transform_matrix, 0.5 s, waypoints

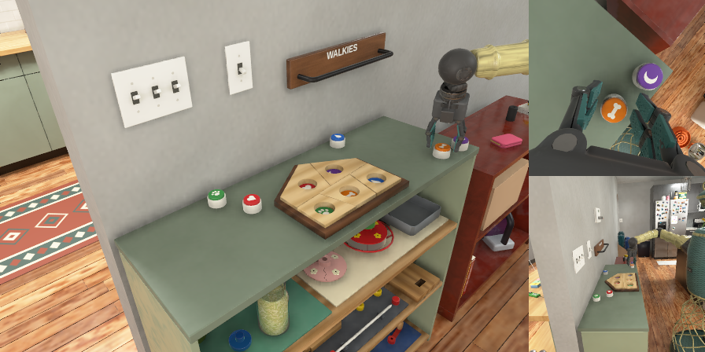R 550 -465 44, 5 -20 -98, -97 -25 0, 59. Base. Camera 199 622 582, 60 -60 -52, -73 -68 -5
matrix: 0.241 -0.969 0.048 0.550 -0.948 -0.246 -0.203 -0.465 0.209 0.003 -0.978 0.044; gripper: 0.059
base: 0.000 0.000 0.000

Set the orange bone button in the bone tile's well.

matrix: 0.240 -0.969 0.051 0.551 -0.950 -0.246 -0.194 -0.464 0.201 -0.002 -0.980 0.040; gripper: 0.041
